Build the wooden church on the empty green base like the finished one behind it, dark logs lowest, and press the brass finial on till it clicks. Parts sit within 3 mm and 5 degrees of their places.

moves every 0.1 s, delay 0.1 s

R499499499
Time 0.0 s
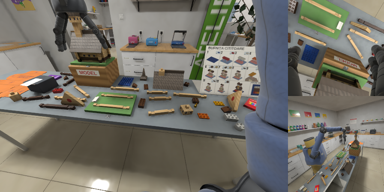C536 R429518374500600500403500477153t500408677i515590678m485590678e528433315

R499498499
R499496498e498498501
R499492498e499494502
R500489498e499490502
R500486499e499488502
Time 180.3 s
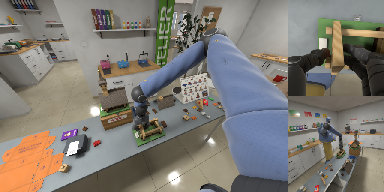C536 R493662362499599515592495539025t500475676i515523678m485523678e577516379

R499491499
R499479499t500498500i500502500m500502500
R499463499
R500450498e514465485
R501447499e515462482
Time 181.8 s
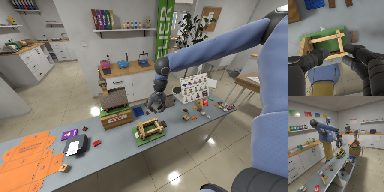C536 R523629381498599513600501505029t500474676i515525678m485525678e619499357

R553507532498535504500e546523477
R552507531498536504500e541523478
R549507530498537504500e535522480
R547506529499537503500e529520483
R546506528498537503500e524519485
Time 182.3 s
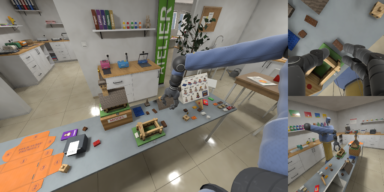C536 R550634398497600510582508444029t500474676i515525678m485525678e641511345

R545506527498537503500e521517486
R544506527498536503500e519516487
R543505527499536502500e515515490
R543505526498536502500e512514492
R543505526498537502500e510514494
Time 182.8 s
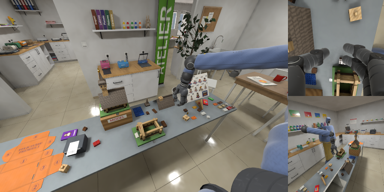C536 R574638413497600507529507404029t500474676i515525678m485525678e652519338

R543505526498537502500e508514496
R543505526498536502500e506511497
R544506527498536502500
R546505528498536501500
R547506528498537501500
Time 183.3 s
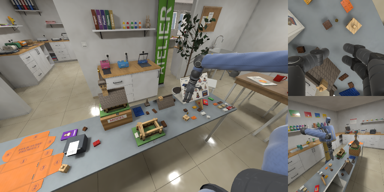C536 R598642427496600503462502407029t500474676i515525678m485525678e656525335

R548506530498537501500e494510510
R550507531497536500500e490508513
R552506533498535500500e486509518
R553507533498534500500e483512521
R554507533498531500500e479514524
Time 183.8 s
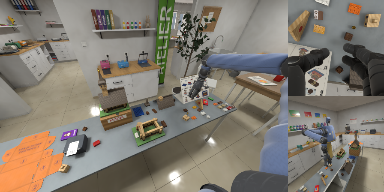C536 R625647444495600500413496451029t500474676i515525678m485525678e653530340

R554508533498528499500e472517530
R548511529499521499500e470520531
R538515524500514498500e468522531
R526518516501508498500e473522525
R514518509
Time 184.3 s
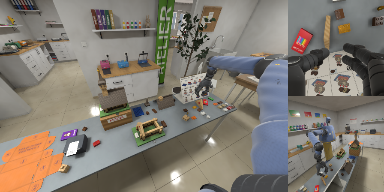C536 R649653458494600499401494488029t500474676i515525678m485525678e640537353

R506512503
hold
R498499499
hold
hold
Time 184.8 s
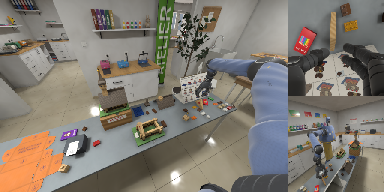C536 R653658461495600500401495490029t500474676i515525678m485525678e637541356

R499498498
R500498496499500500500
R503498491497499500500
R505502486494499499500
R505511484491499499500
R503519488490499499500
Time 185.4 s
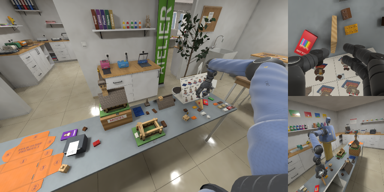C536 R655659459496600495401495489029t500474676i515525678m485525678e635542357

R500527494493499499500
R498531497
R499531496
R499526496t500504500i500495500m500496500
R499519496
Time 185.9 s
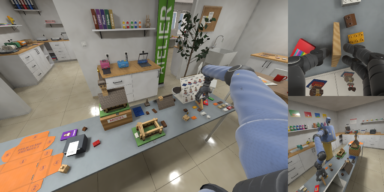C537 R656674456497599485401495489029t500474676i515525678m485525678e622555366

R499513496m500496500
Rt500504500i500495500m500496500
Ri500495500m500496500
Rt500504500i500495500m500496500
R498498496t500504500i500495500m500496500
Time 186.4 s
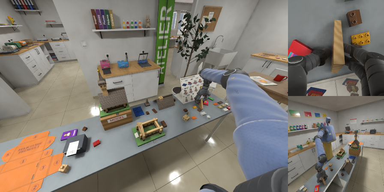C537 R656680456497599485401495488017t500480676i515518678m485519678e620560367

Rt500499500i500499500m500496500
Rt500501500i500498500m500499500
Rt500512495i500490496m500492497
Rt500523490i500483492m500485493
R499495496t500528486i500478490m500480491
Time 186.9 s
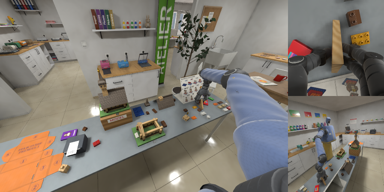C537 R656680456497599486401495489012t500481676i515515678m485516678e621560367

R499485496t500526487m500480491
R497475495t500526487
R492469492m500480491
R485471487
R472478480499499500500
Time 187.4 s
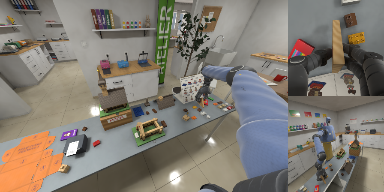C537 R655672455497599486401496489010t500483676i515515678m485516677e625553364

R459486474499498500500
R450489469500498500500
R445491466500498500500
R443491466499497501500e517494485
R443492466499497501500e510493490
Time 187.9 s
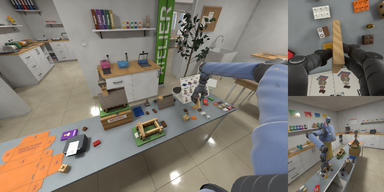C536 R634665442499599487401497486010t500483676i515515678m485516677e644542351

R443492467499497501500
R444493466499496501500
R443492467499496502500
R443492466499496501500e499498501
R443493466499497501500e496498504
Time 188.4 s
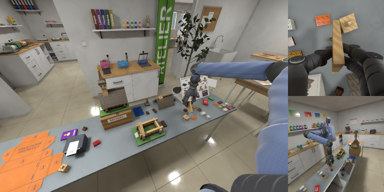C536 R604661425499599487402497479010t500483676i515515678m485516677e650538345

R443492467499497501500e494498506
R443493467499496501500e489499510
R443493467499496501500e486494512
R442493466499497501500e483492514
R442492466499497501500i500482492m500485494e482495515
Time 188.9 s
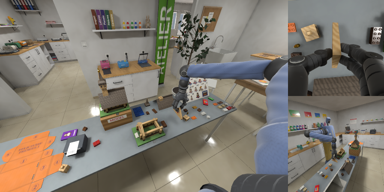C536 R575658408500599487404497473000t500490673i515510676m485509675e646536348

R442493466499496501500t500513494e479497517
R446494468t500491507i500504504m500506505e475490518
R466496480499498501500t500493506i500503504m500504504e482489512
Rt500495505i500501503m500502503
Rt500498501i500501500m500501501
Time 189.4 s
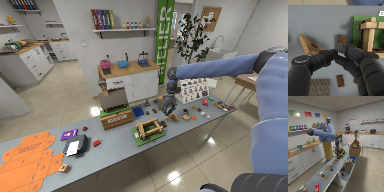C536 R549655393501599487405496468000t500491675i515507677m485508677e636530356

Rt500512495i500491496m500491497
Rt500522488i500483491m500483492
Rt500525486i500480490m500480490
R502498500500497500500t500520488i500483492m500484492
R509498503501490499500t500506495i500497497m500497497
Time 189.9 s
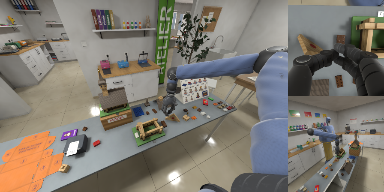C536 R549655393500599486406495468000t500495674i515504676m485504676e636530355

R516499506501482499500t500486501i500514501m500514501
R519499507501474499500t500477503i500519502m500519502
R520499508500469498500i500520503m500520503e497494501
R519499508500467497500e495491502
R518499508499468497500e495491502
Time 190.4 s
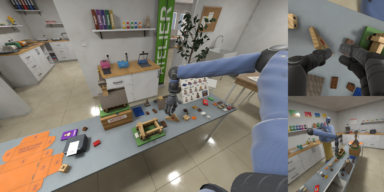C536 R556656396505599487420496441015t500480676i515517677m485518677e636528355

R519500507498468497500t500499500m500502500e496494502
R518502507498470497500e497497502
R515506505498476498500t500501500i500499500m500499500e496500503
R510507503499484498500
R505504501500492499500
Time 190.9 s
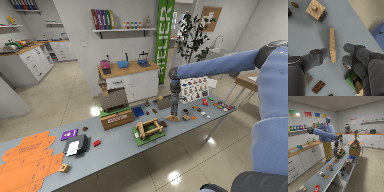C536 R567658401516598490467496406031t500473677i515526678m485526678e634525356

hold
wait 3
R499498499
hold
hold
R494502501500500501500
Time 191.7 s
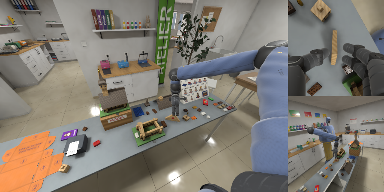C536 R569659401517598491474496404029t500473677i515525678m485525678e634525356

R490508503500500503500
R491520502501499504500
R496530500
R499535499501500502500
R500535499t500504500i500495500m500495500e496519506
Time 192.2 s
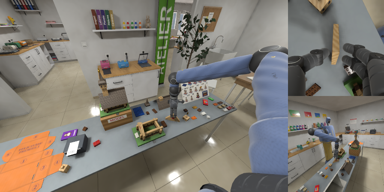C536 R566669403513599492475495403029t500473677i515525678m485525678e633530357

R500528498t500505500i500494500
R499518499t500505500i500494500m500495500
R499507499t500505500i500494500m500494500
Rt500505500i500494500m500495500
R499498499t500505500i500494500m500494500
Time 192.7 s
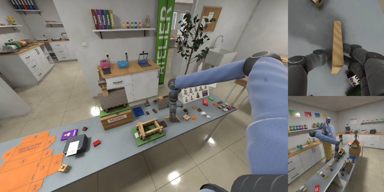C536 R566680402512599492475496403016t500480677i515517679m485518678e632537360

Rt500500499i500499500m500494500
Rt500510496i500492497m500492497
Rt500521490i500484492m500485493
Rt500530485i500478489m500480489
Rt500528486m500480490
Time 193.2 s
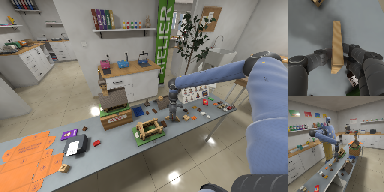C536 R566680402512599492475496403010t500482676i515515678m485514678e632537360

R499496499i500478490
R499487499
R499476498500501500500
R496467496500504500500
R491464494500508500500e502485496
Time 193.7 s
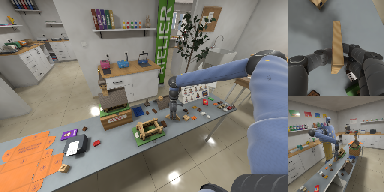C536 R566675402512599492474496403010t500482676i515514678m485514678e633534358

R481465489500513500500e498486499
R472469483500519500500e494490502
R461473476500526500500e491494505
R452475471500532500500e488496508
R446477469500535500500e484498511
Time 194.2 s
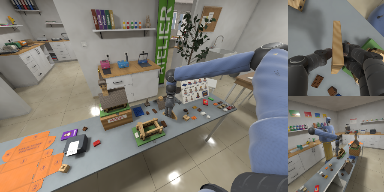C536 R552658394508599490443497418010t500482676i515514678m485514678e632528358

R446480468499535500500e482499512
R452488471498529500500e483502512
R460496475498521500500e483506512
R472507483499514501500e488510509
R484512491499509501500
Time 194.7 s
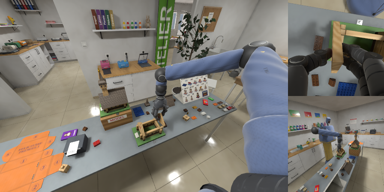C536 R528652380503599486410497456010t500482676i515514678m485515678e622527364

R494509495
hold
R499499499
hold
hold
hold
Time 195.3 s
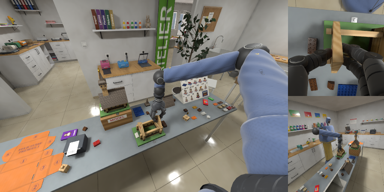C536 R525655379501599485408496461010t500482676i515514678m485514678e620529366

R499499500
R500501501499501500500
R500503501
R500504501499501500500
R499504500
R499504499
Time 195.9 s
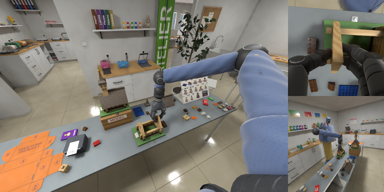C536 R525657379501599484407495462010t500482676i515514678m485514678e620531366

R499503498
R499503498
R499504499
R499504499
R499504499
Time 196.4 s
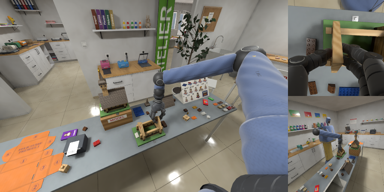C536 R525660379501599484407495463010t500482676i515514678m485514678e619532367

R499499499
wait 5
Rt500521490i500484493m500484493
Rt500507497i500494498m500495498
Rt500499500i500501500m500501500
Rt500498500i500502500m500502500
Rt500497500i500503500m500503500
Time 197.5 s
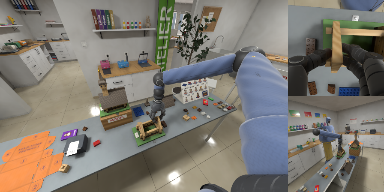C536 R525660379501599484407495463013t500480676i515516678m485516678e619533367

Rt500497500i500504500m500504500
Rt500495500i500507500m500506500
Rt500497500
hold
hold
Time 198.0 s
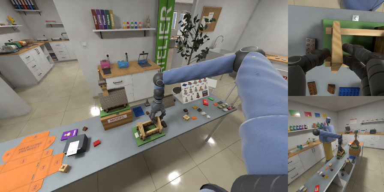C536 R525660379501599484407495463025t500475676i515523678m485522678e619533367

R500497499
R500488499m500501500
R499479500500499500500
R495476507500496500500t500503499i500497499m500498499
R491479516500492501500t500499500i500499500m500501500
R485486532501487502500t500503499i500497499m500497499e480489508
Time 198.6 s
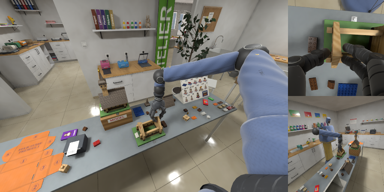C536 R525655380501599484408495461026t500475676i515524678m485523678e620529366

R481492543501482502500t500507498i500495499m500495499
R482496546502480502500t500510497i500492498m500492498
R487498542502480503500
R496498539502480503500t500494503i500504502m500504502e484495506
R504497538502479503500i500507502
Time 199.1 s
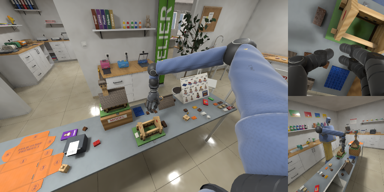C536 R517650402502599486425492434009t500485673i515516676m485516676e608525371

R511495541503476503500t500492503m500506502
R517495544503473503500
R524495547503470503500e495492500
R530495547503468503500e496490499
R535494546503467503500
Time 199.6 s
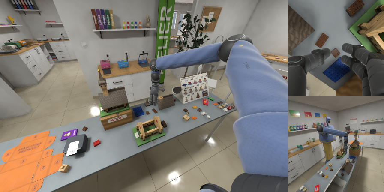C536 R524649425501599489463490408024t500476677i515523678m485522678e603521372

R537493546503467503500
R539494546503469502500
R539494545503472501500e498509503
R536494542503476501500
R533497537502481500500
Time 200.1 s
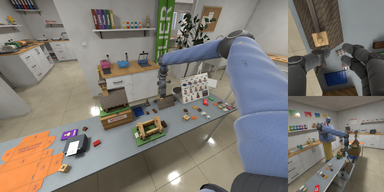C536 R544646450501600493520493402024t500476677i515523678m485523678e602518372

R523502526502487500500
R512506515502492500500e494514506
R505505505e498512504
R502501500e499509503
R499499498
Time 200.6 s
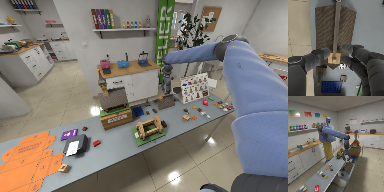C537 R555648463501600495540495409024t500476677i515523678m485523678e600522373

hold
hold
hold
R502505500
R505512502
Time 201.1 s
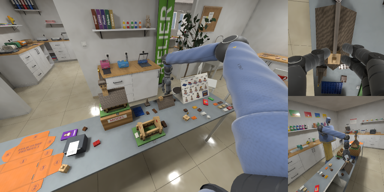C537 R555648463501600496540496409024t500476677i515523678m485523678e600523373

R505521501500501500500
R502524500t500505500i500496500m500495500e499528506
R500522499i500495500e499529506
R499515498t500506500i500495500m500495500
R499505499t500506500i500495500m500494500
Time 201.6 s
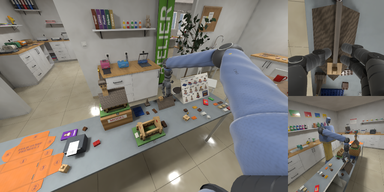C537 R557659463502600495539495408018t500479677i515520678m485519678e601532375

R499500498t500505500i500495500m500495500
Rt500506500i500495500m500494500
Rt500502499i500499499m500498499
Rt500512495i500492497m500491496
Rt500522489i500484493m500483492
